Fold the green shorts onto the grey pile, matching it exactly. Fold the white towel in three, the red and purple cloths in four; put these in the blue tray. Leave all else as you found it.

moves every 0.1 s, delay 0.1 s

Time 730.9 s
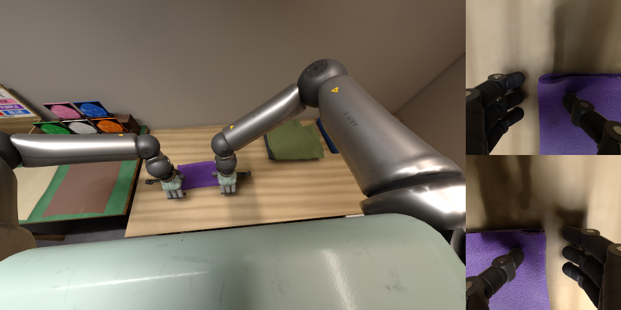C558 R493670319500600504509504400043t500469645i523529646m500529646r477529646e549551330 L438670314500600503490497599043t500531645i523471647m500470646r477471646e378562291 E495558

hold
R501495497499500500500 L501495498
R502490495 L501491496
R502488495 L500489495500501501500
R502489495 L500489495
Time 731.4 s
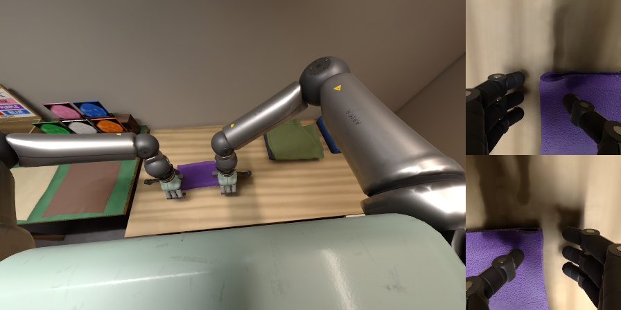C558 R493667318500600503509503400043t500469645i523529646m500529646r477529646e550549330 L438667313500600503491496600043t500531645i523471647m500470646r477471646e377560291 E495558

R502489495e500491501 L500489495
R502490496 L500490495
R502494497 L501493497
hold
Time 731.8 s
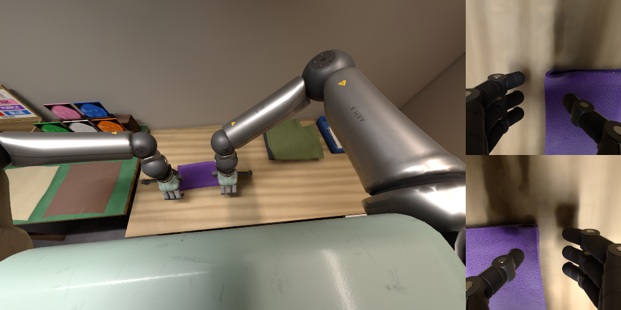C558 R494664317500600503509503400043t500469645i523529646m500529646r477529646e550547330 L438664311499600503491497600043t500531645i523471647m500470646r477471646e376559290 E495558

hold
hold
R501490500500507501500t500496500i500504500m500504500r500504500 L492490501500500498500
R501480501501514501500t500493500i500507500m500508500r500508500 L484480502501500497500
R501476500502516501500t500490500i500510500m500511500r500511500 L480476502501500496500
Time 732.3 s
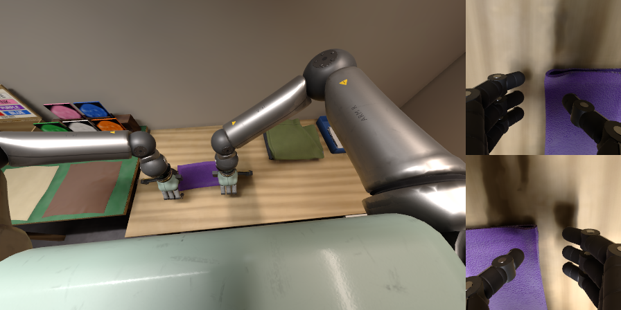C558 R494661317499600503501503400045t500468645i523531646m500531646r477530646e552545330 L435661312501600504491497600043t500531645i523471647m500470646r477471646e371556285 E495558

R502477500502516501500t500490500i500510500m500510500r500510500 L480477502501500496500
R502478501501517501500 L480477503501500496500
R501479502501517501500 L481478504501500496500
R499483504501516501500 L483483506501500496500
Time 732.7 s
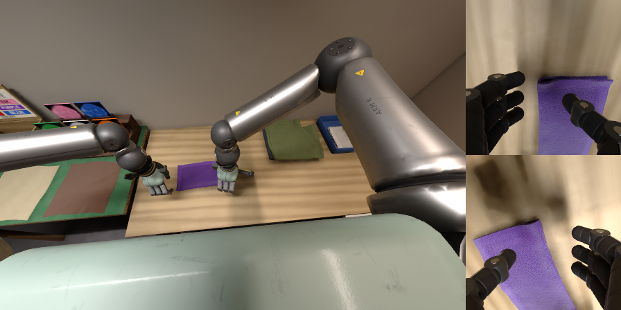C558 R494651318499600506477505403065t500458645i523541646m500541646r477541646e555540330 L426652314507600505491495600043t500531645i523471647m500470646r477471646e363551273 E495558

R496489505501515501500e498494499 L485489507500500496500
R495493505500515501500e497496499 L486492509500500497500e496495487
R494493506500515502500 L486493509500500497500e496496491
R494492506501515502500 L486492509500500496500e495496490
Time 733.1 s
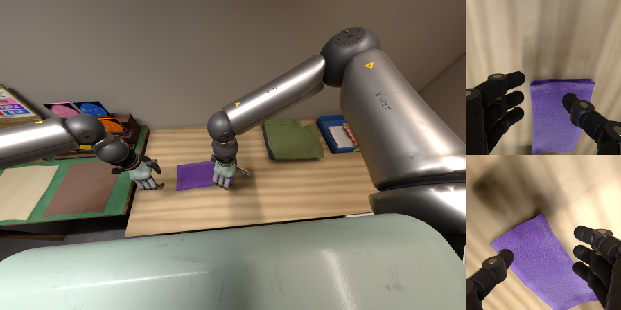C558 R492646320499600507455506411067t500457645i523542646m500542646r477541646e555537330 L419646317513599506491495599043t500531645i523471647m500470646r477471646e360548266 E495558

R495493505501515501500 L487493508500500496500
R495493505500515501500 L486493508500500496500
R495493505500515501500 L486492508500500496500
R495493505501515501500 L486492508500500496500
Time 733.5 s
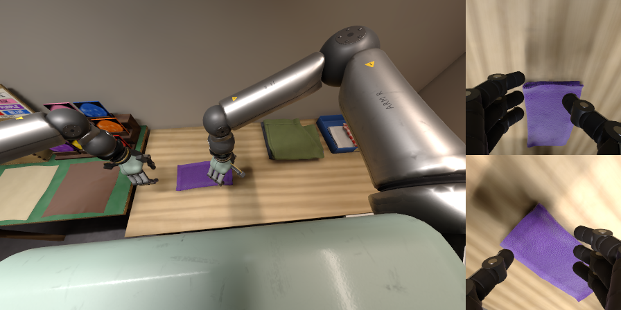C558 R490643323499600507435505424067t500457645i523542646m500542646r477541646e554537330 L413644321519598505491496599043t500531645i523471647m500470646r477471646e358548261 E495558

R495493505501514501500 L487493507501500497500
R497495503500509501500 L492495504
L498497501500500499500
hold
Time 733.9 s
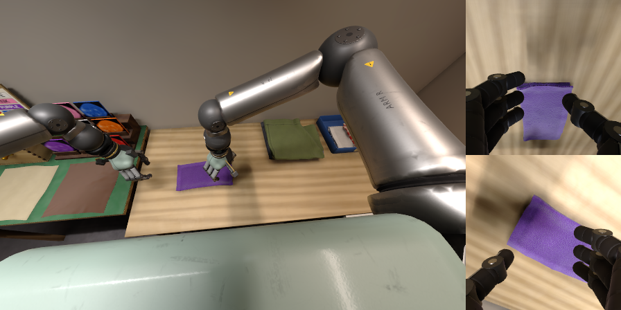C558 R488641325499600508424504436067t500457645i523542646m500542646r477541646e553537330 L408641324523597506491496599043t500531645i523471647m500470646r477471646e358547259 E495558

hold
R493506502499506500500
R485513504499512501500
R481516505498515501500 L501500499
